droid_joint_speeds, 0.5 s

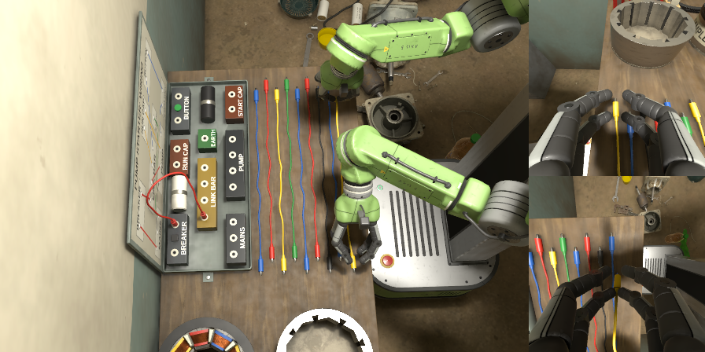R joints -14 -51 79 77 121 136 -39, 357 -165 81, 0 -14 -99, -100 0 0, 12, tips 18 -14 147, 18 14 147, -18 8 147, -18 -9 147. L joints -31 -43 71 62 82 144 -35, 341 223 56, 0 71 -70, 100 -1 0, 13, tips 18 15 147, 18 -14 147, -18 -15 147, -18 15 146. Torso joints 757. Base. Camera 522 465 1274, 1 -33 -94, -100 3 -2

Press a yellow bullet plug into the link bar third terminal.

[0.00, 0.00, 0.00, 0.00, 0.00, 0.00, 0.00, 0.90, 0.000, 0.000, 0.000, 0.000, 0.000, 0.000, 0.000, 0.000, 0.000, 0.000, 0.000, 0.000, 0.02, 0.17, -0.17, -0.10, 0.04, 0.00, 0.17, 0.90, 0.000, 0.000, 0.000, 0.000, 0.000, 0.000, 0.000, 0.000, 0.000, 0.000, 0.000, 0.000, 0.000, 0.000, 0.000, 0.000]
